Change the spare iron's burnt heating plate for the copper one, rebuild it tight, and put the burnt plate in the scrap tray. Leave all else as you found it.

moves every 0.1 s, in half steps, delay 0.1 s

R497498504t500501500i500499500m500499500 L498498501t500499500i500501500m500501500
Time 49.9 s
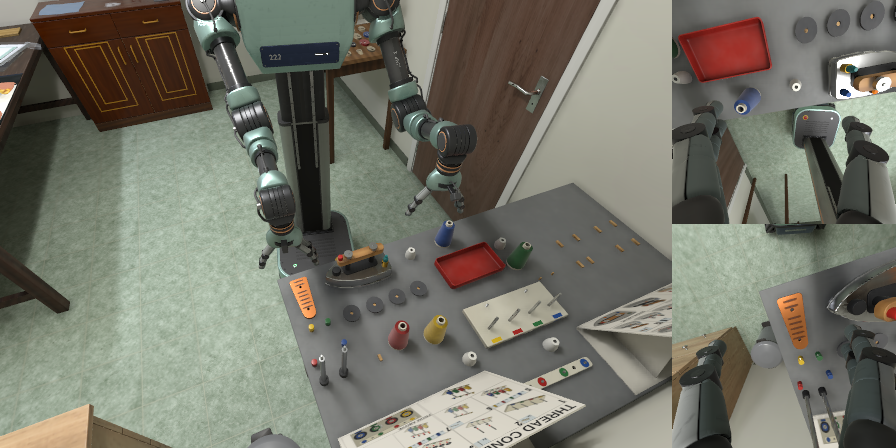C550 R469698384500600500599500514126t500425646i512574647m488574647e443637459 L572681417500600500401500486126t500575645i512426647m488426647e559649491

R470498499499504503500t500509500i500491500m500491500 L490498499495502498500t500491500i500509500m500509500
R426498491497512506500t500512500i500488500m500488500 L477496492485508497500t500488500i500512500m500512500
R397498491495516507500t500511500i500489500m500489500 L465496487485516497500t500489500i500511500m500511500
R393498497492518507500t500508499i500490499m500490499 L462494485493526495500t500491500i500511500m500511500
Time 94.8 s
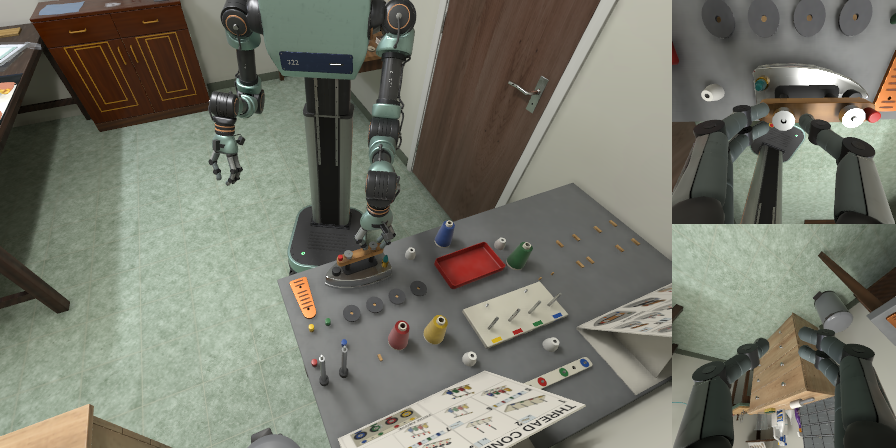C550 R409692462485591462588495453032t500475645i512524647m488524647e419674555 L529704403500600500405500469033t500526646i512476647m488476647e539661481

hold
Lt500496500i500504500m500504500
Lt500489500i500511500m500511500
Lt500494499i500505499m500505499
Lt500498500i500502500m500502500
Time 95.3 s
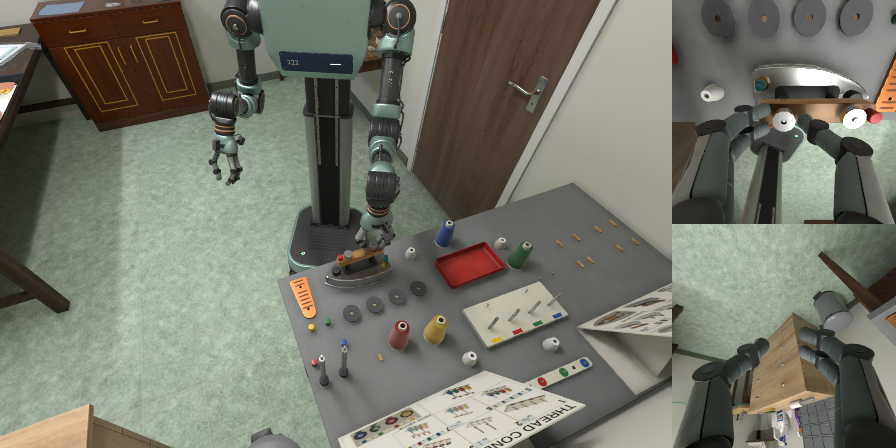C550 R409692462485591462588495453032t500475645i512524647m488524647e419674555 L529704403500600500405500469026t500522646i512479647m488479647e539661481

L501500502t500497499i500502499m500502499
Lt500488496i500509498m500509498
L501498502t500480492i500516495m500516495
Lt500476489i500518493m500518493
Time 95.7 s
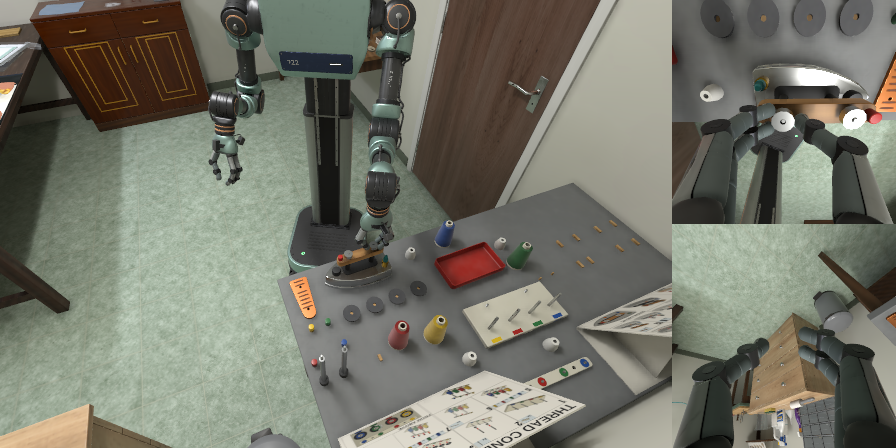C550 R409692462485591462588495453032t500475645i512524647m488524647e419674555 L529704403500600500405500469019t500519645i512483646m488483646e539661481

hold
hold
Li500517493
hold
L501498502500496500500
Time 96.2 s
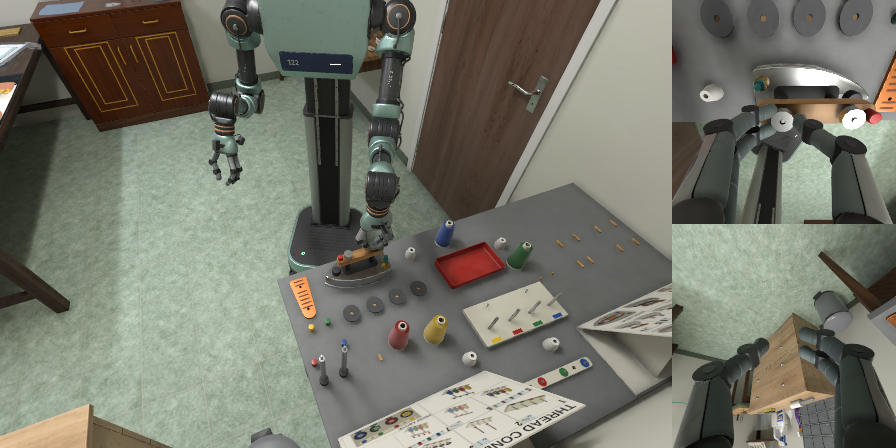C550 R409692462485591462588495453032t500475645i512524647m488524647e419674555 L529704403500600500405500469016t500517645i512484646m488484646e539661481

L501498502500470500500
L501498502500436500500
L501498502500420500500
L502498503500418500500
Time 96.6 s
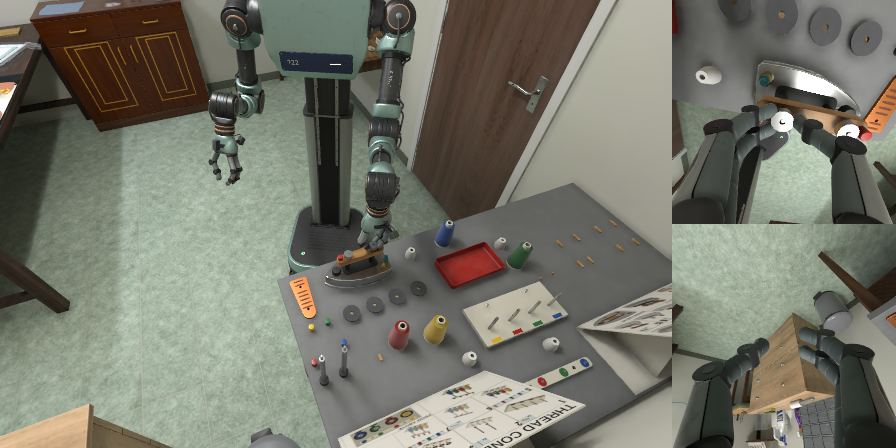C550 R409692462485591462588495453032t500475645i512524647m488524647e419674555 L529704403500600500424500435015t500517645i512484646m488484646e539661480

L502494503500422500500
L502492503500432500500
L501492502500458500500
hold
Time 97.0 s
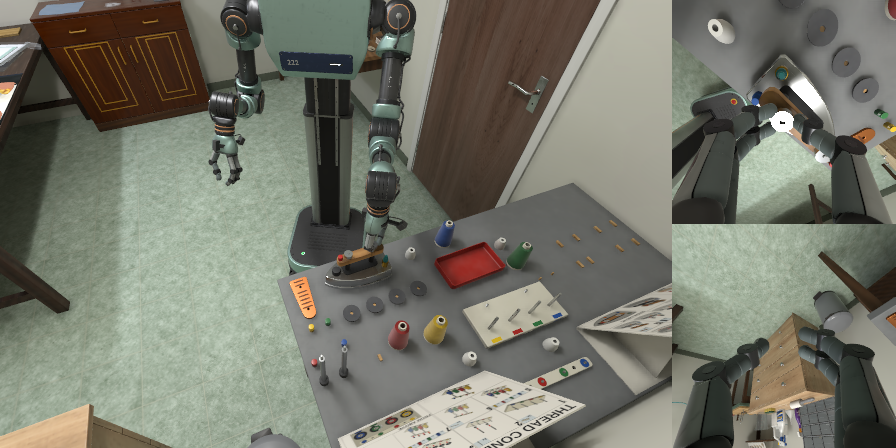C550 R409692462485591463588495453032t500475645i512524647m488524647e419674555 L529703403500600500460500408016t500517645i512484646m488484646e539661480

hold
hold
L499482503
L502466503498502501500
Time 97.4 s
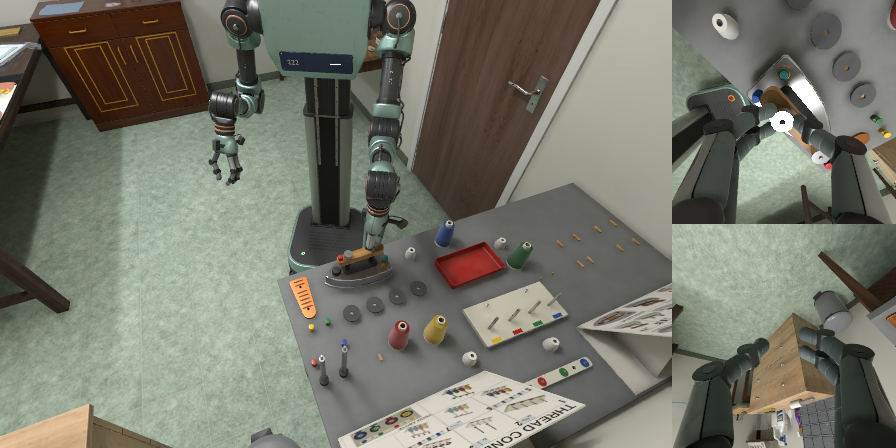C550 R409692462485591462588495453032t500475645i512524647m488524647e419674555 L529703403500600500462500407015t500517645i512484646m488484646e539661480

L516462500498510501500
L536472498500522500500
L561490494500538500500
L579510490500550500500
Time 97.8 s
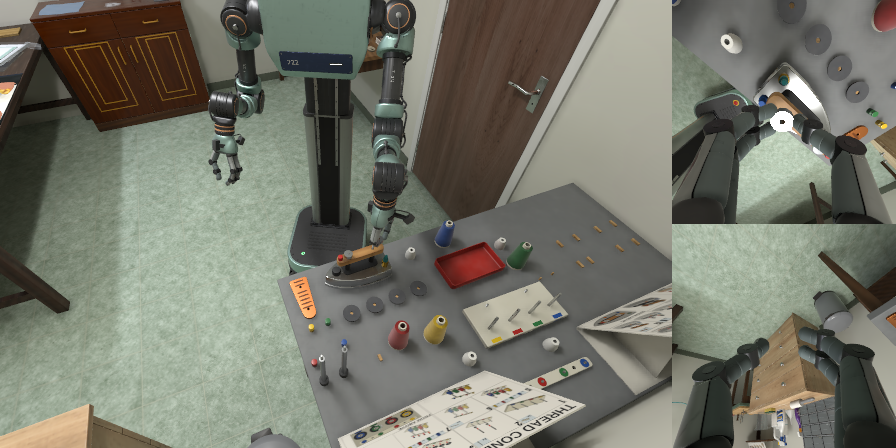C550 R409692462485591462588495453032t500475645i512524647m488524647e419674555 L536697402500600499448499415015t500517645i512484646m488484646e545660478

L588536490500554500500
L584556490500554500500
L567576493500544500500
L545586495500530500500
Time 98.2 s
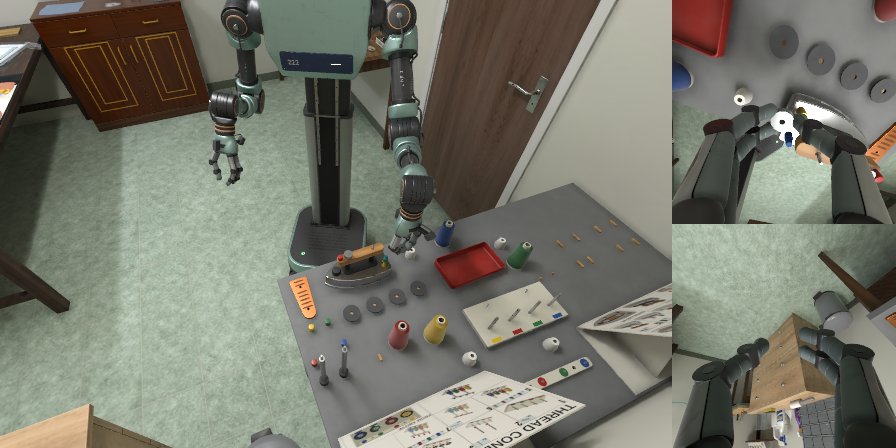C550 R410692462485591462588495453032t500475645i512524647m488524647e419674555 L552706400500600500422500437015t500517645i512484646m488484646e555660478

L525590500500516500500
L509584500497508499500
L501562502
L499542503
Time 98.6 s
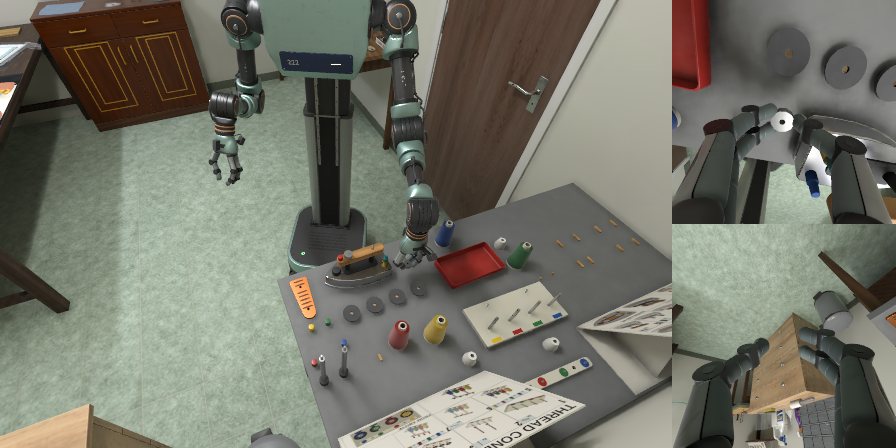C550 R409692462485591462588495453032t500475645i512524647m488524647e419674555 L557725399499600500415500447015t500517645i512484646m488484646e558659478

L499518503
L499504503
hold
hold
hold
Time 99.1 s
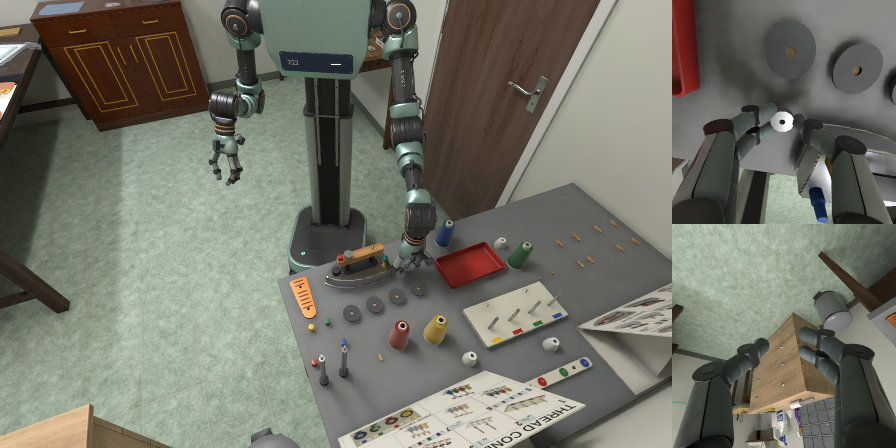C550 R409692462485591462588495453032t500475645i512524647m488524647e419674555 L557729399500600500415500447015t500517645i512484646m488484646e557659478

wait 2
L498506501
L498516501
L498518501
L498514501
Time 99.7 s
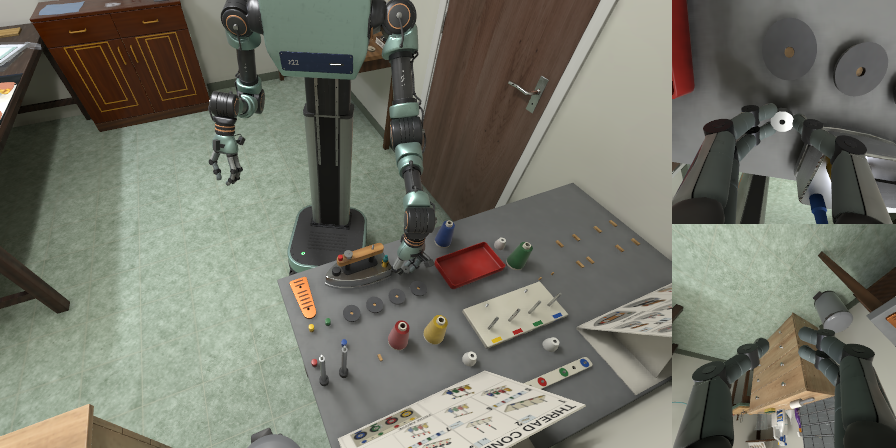C550 R409692462485591462588495453032t500475645i512524647m488524647e419674555 L557732399500600500415500447015t500517645i512484646m488484646e556659478

L500510500
L500506500
hold
hold
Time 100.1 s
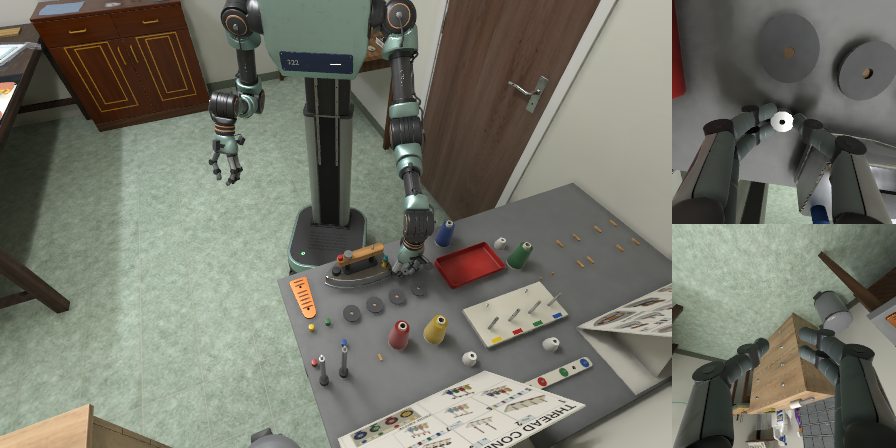C550 R409692462485591462588495453032t500475645i512524647m488524647e419674555 L556734398500600500415500447015t500517645i512484646m488484646e556658477

hold
Lt500489496i500509497m500509497
Lt500500501i500501500m500501500
L499496503t500501500i500499500m500499500
L499494503t500502500i500497500m500497500
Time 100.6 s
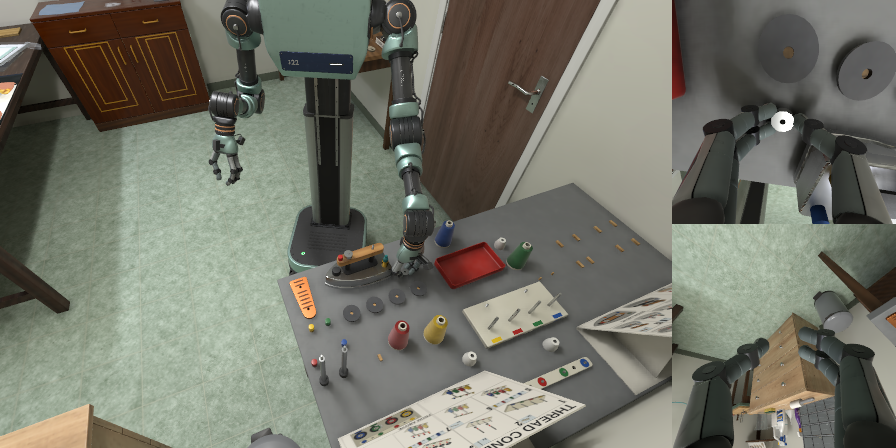C550 R409692462485591462588495453032t500475645i512524647m488524647e419674555 L556734398500600500415500447018t500519646i512484647m488484646e556658477

L501486502t500503499i500496500m500496500
L500476500t500506500i500493500m500493500
L499464503t500506500i500493500m500493500
L499456503i500495500m500495500
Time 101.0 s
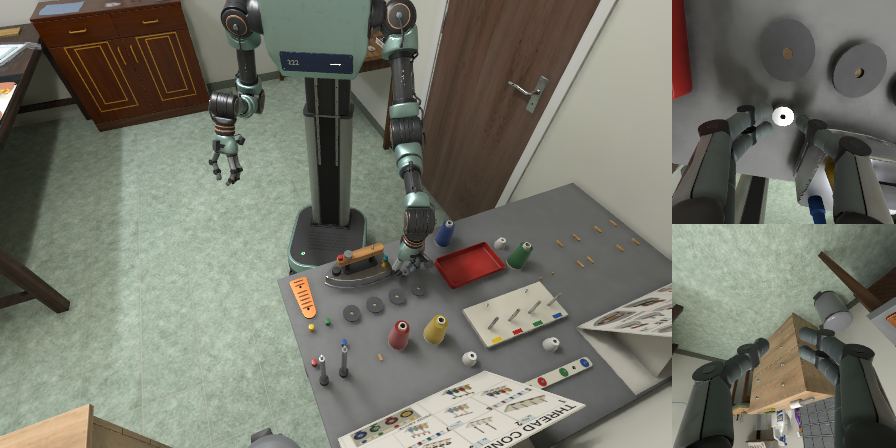C550 R409692462485591462588495453032t500475645i512524647m488524647e419674555 L556729398500600499415499447030t500524646i512477647m488477647e556659478

L501460502i500498500
L501470502
L501482502
hold
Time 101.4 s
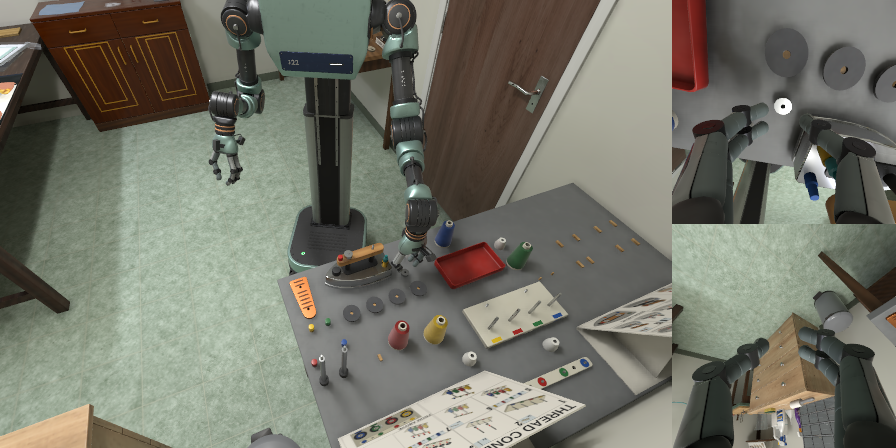C550 R409692462485591462588495453032t500475645i512524647m488524647e419674555 L556723398500600499415499447034t500526646i512475647m488475647e557659478

hold
hold
L499482503t500495500i500505500m500505500
L499462503500506500500
L494436501500524500500t500495500i500505500m500505500
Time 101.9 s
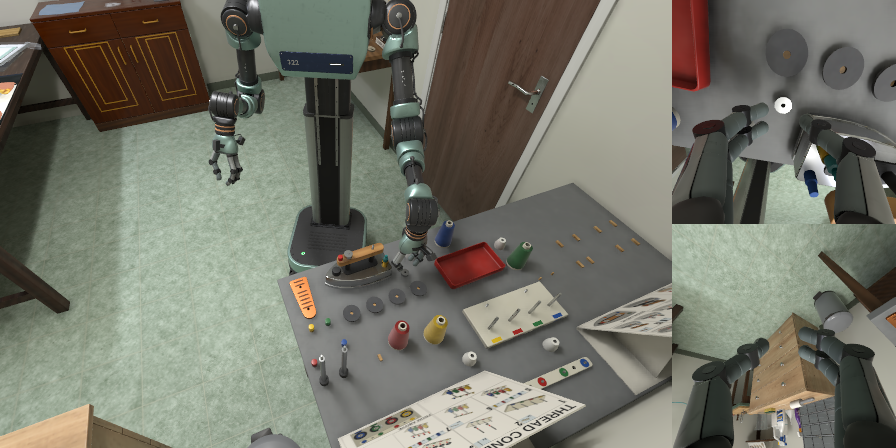C550 R409692462485591462588495453032t500475645i512524647m488524647e419674555 L556722398500600500415500447033t500525646i512476647m488475647e557659478

L485418502500546500500t500495500i500505500m500505500
L475420500502576499500t500495500i500505500m500505500
L470438499502598499500t500495500i500505500m500505500
L467456498500606500500t500495500i500505500m500505500
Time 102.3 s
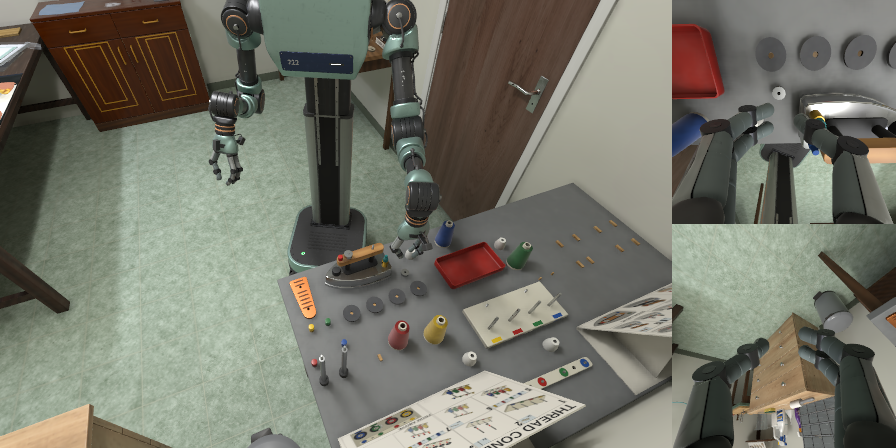C550 R409691462485591462588495453032t500475645i512524647m488524647e419674555 L553707398500600500402500479020t500519646i512482647m488482647e557659477

L465466499500610500500t500495500i500505500m500505500
L466478501500610500500t500495500i500505500m500505500
L466486501500610500500t500499500i500501500m500501500
L469492501500610500500t500492497i500507498m500506498
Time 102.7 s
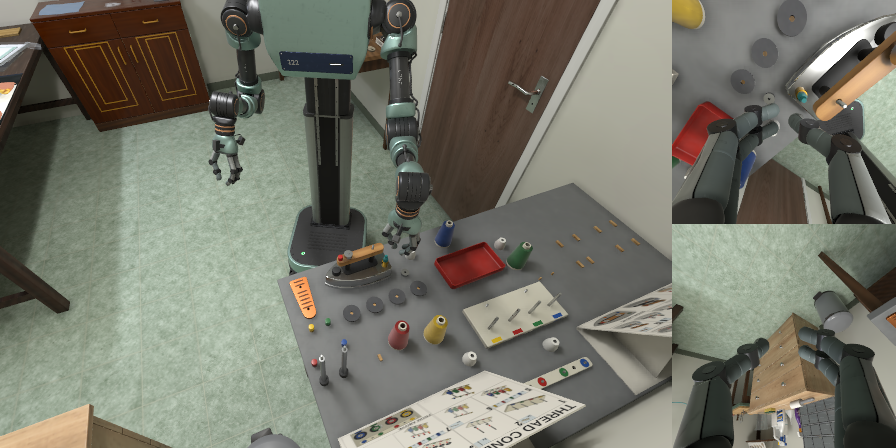C550 R409692462485591462588495453032t500475645i512524647m488524647e419674555 L546699398500600500417500556008t500513646i512487647m488487647e552658476

L468494500500610500500t500499500i500502500m500502500
L468496500500608500500t500493497i500506498m500506498
L465498499500610500500t500489495i500509496m500509496
L465500499500612500500t500502501i500499501m500500501
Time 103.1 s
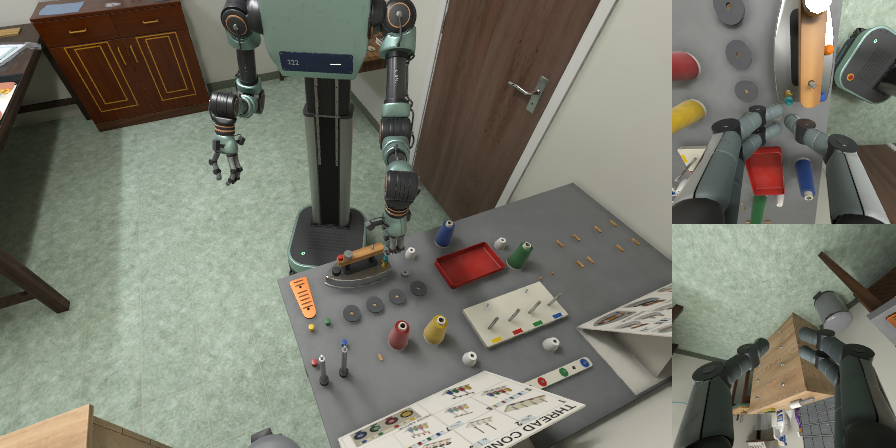C550 R409692462485591462588495453032t500475645i512524647m488524647e419674555 L538698397500600500495500600000t500507644i512492646m488492645e545657475

L468500500500608500500m500497502
L467500502500610500500
L469498501500610500500
L468498500500612500500i500499500
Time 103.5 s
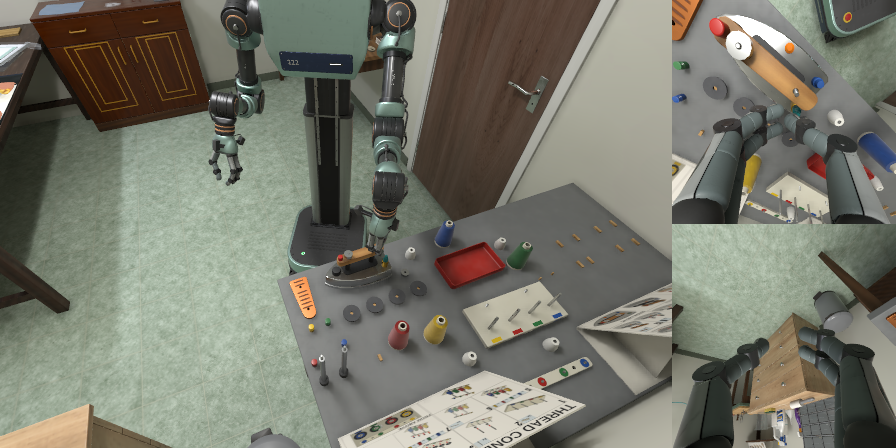C550 R409692462485591462588495453032t500475645i512524647m488524647e419674555 L532699397500600500561500579001t500510645i512491647m488492646e541657474

L468498500500610500500
L466498501500610500500
L466498501500612500500
L468498500500610500500
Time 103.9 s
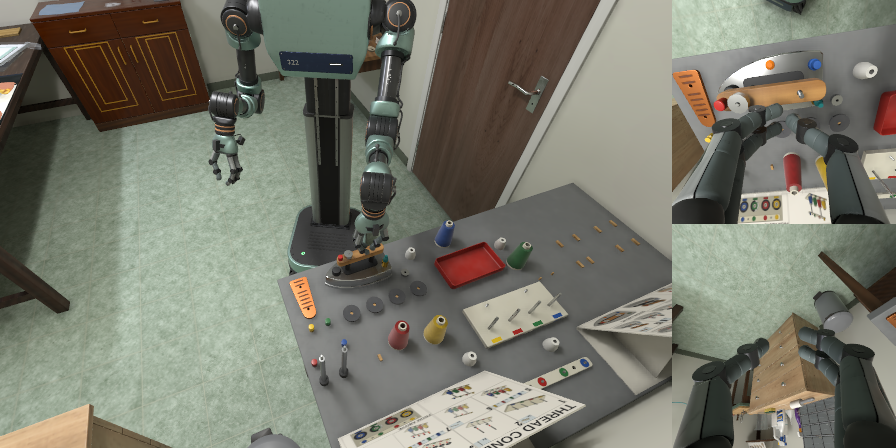C550 R409692462485591462588495453032t500475645i512524647m488524647e419674555 L524699397500600500600500509003t500511645i512491647m488491647e536655474

L468500500500608500500
L468500500500610500500
L468498500500610500500
L470498500500602500500
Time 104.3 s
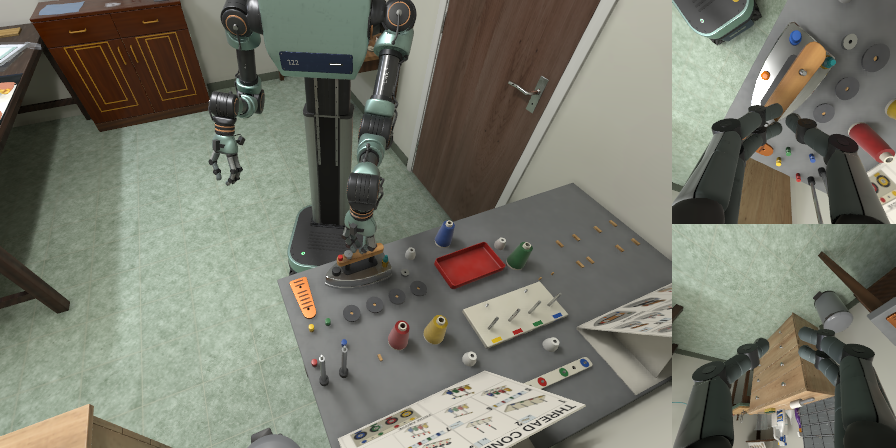C550 R409692462485591462588495453032t500475645i512524647m488524647e419674555 L517699396500600500574500433003t500511645i512490647m488491647e531654473

L472498499498592501500
L479498500499570503500
L487498501500548500500
L495498503500524500500
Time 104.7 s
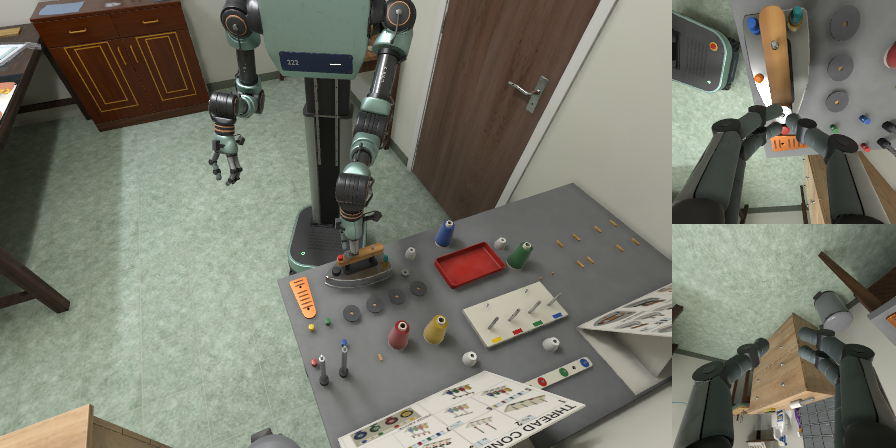C550 R409692462485591462588495453032t500475645i512524647m488524647e419674555 L511699396500600500517500401003t500511645i512490647m488491647e527652473

L499498503500508500500
hold
hold
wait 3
L502514503
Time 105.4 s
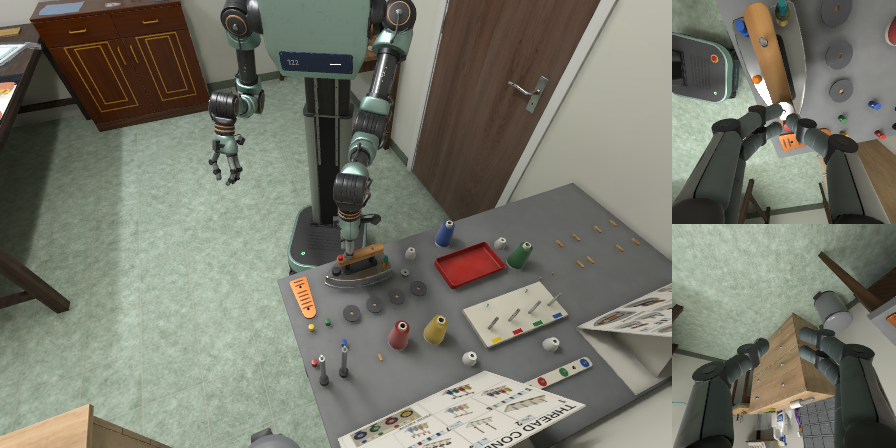C550 R409692462485591462588495453032t500475645i512524647m488524647e419674555 L510699396500600500506500400003t500511645i512490647m488491647e527652473

L502528503500492500500
L502522503500452500500
L503510501500410500500
L501510502500390500500
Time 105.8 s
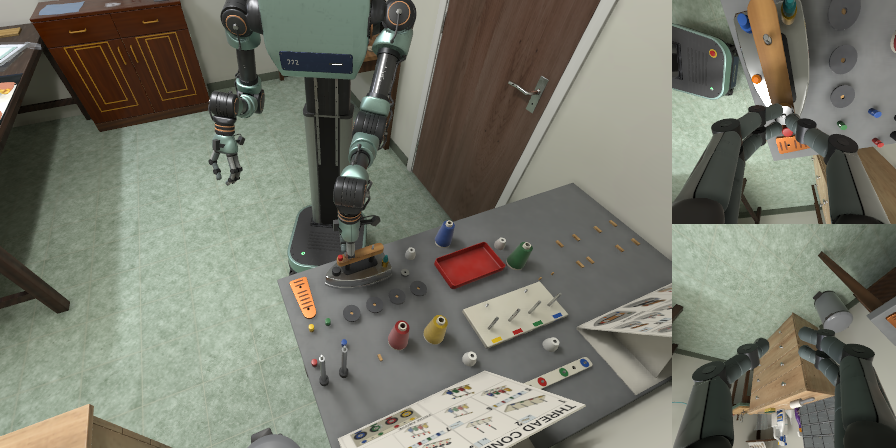C550 R409691463485591462588495453032t500475645i512524647m488524647e419674555 L510702396500600500529500404002t500510645i512491646m488491646e527652473

L501508502500384500500t500501501
L501508502500384500500
L501508502501384502500
L502508503501386502500
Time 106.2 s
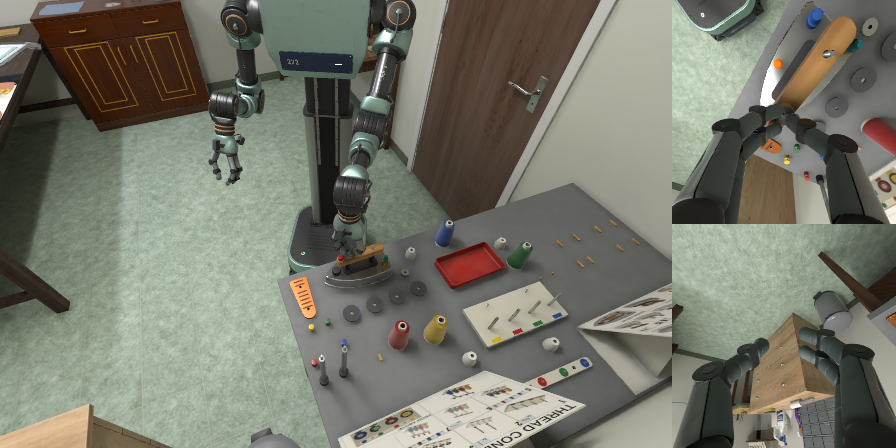C550 R409692462485591462588495453032t500475645i512524647m488524647e419674555 L510702396500600500586500449002t500510645i512491646m488491646e527652473

L502510503503384501500i500499501
L500510504502386499500t500502501
L500508504500386500500i500498501
L498510505501384502500m500499501
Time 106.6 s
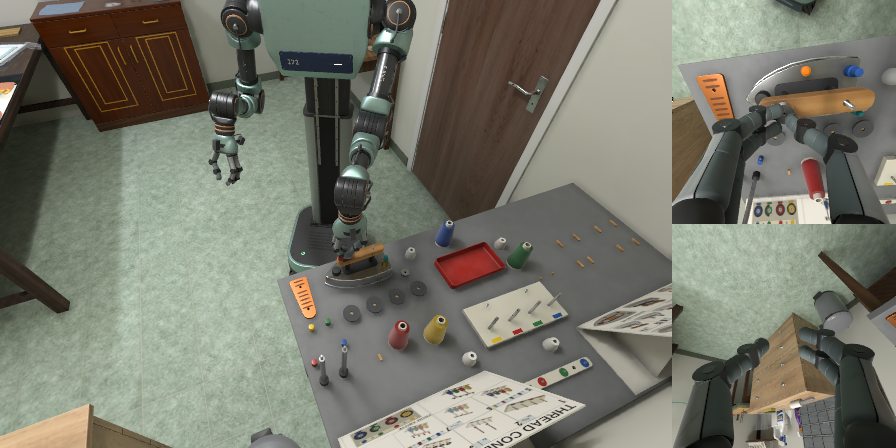C550 R409692462485591462588495453032t500475645i512524647m488524647e419674555 L511702395500600500595500530002t500510645i512491646m488491646e527652473

L498510505501386502500
L498510505501386502500m500499500
L498510505501384502500
L497510504501384502500i500497501
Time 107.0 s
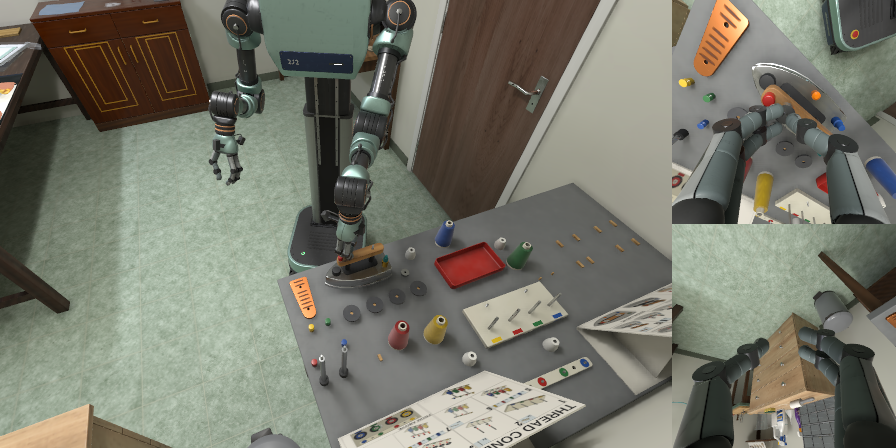C550 R409691462485591462588495453032t500475645i512524647m488524647e419674555 L511702395500600500540500592002t500511645i512491646m488491647e527652473

L497508504500388500500
L497508502500386500500
L497508502500384500500
L497508502500384500500t500502502i500497501
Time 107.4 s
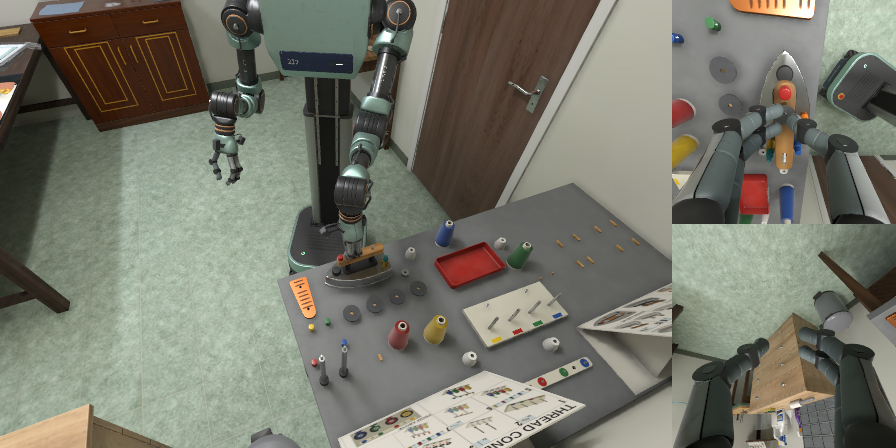C550 R409691462485591462588495453032t500475645i512524647m488524647e419674555 L511702396500600500458500591003t500511645i512491646m488490646e527652473

L497508502500384500500
L497508499498386501500
L499510498498384501500
L500510500500386500500
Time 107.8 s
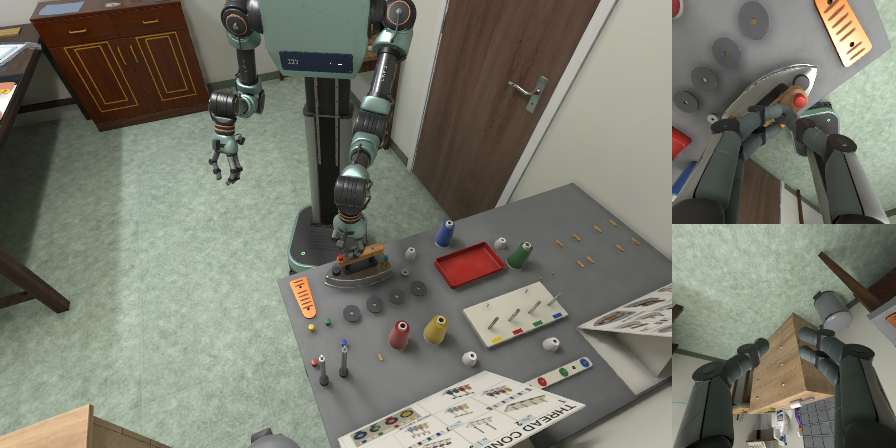C550 R409691463485591462588495453032t500475645i512524647m488524647e419674555 L511702396500600500404500528002t500509645i512490647m488490646e527652473

L500510500500386500500
L500510500500384500500t500504502i500499501
L501510502502386499500t500505502i500500501
L501510502502388499500
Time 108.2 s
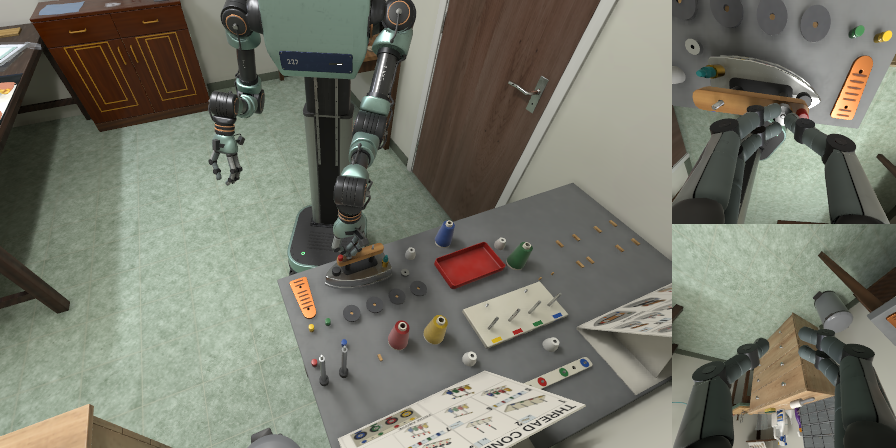C550 R409692462485591462588495453032t500475645i512524647m488524647e419674555 L510702396500600500416500446002t500509645i512489647m488490646e527652473

L502510503500418500500
L502510503500464500500t500506501
Li500500501
hold
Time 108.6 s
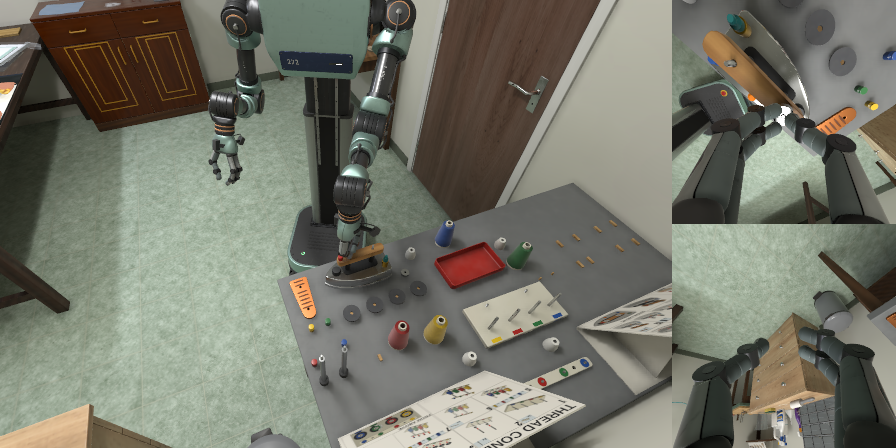C550 R409692462485591462588495453032t500475645i512524647m488524647e419674555 L511702396500600500459500409002t500510645i512490647m488490646e527652473

Lt500505502i500500501
L500504500
L500496500501502502500
L501494502501534502500t500501500
L501496502500578500500t500497499
